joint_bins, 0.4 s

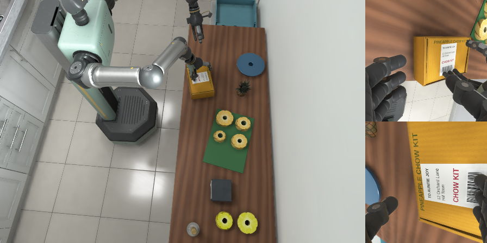R joints 107 14 -115 95 -58 -12 -22, 641 -14 120, 47 9 -88, -86 -18 -48, 99, tips 0 -46 145, 23 67 147, 0 71 147, -23 70 147. L joints 102 53 -97 100 -57 17 -115, 613 165 200, 24 -52 -82, 11 -82 56, 51, tips 0 34 145, 23 -33 147, 0 -34 147, -23 -34 147. Torso joints 678. Base. Camera 574 -806 1333, -3 36 -93, 100 5 -1

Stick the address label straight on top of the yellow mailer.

126 128 127 128 129 126 127 200 128 128 128 128 130 128 128 128 128 128 128 128 128 128 128 128 128 128 128 102 128 128 128 128 128 128 128 128 128 128 128 128 128 128 128 128
